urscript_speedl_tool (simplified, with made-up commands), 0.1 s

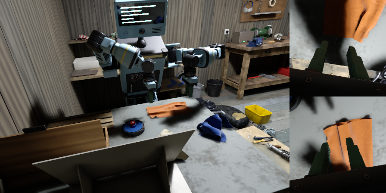R 2 446 922, -1 100 -1, -22 0 98, 31. L 245 449 973, 0 100 1, -22 -1 98, 35. Base. Camera 558, -3 42 91, 100 7 0

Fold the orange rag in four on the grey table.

right: speedl(in_tool([-0.024, -0.042, 0.166, 0.00, 0.00, 0.00]), a=5)
right: rq_move(185)
left: speedl(in_tool([0.007, -0.036, 0.162, 0.00, 0.00, 0.00]), a=5)
left: rq_move(178)
set_base([0.000, 0.000, 0.00])
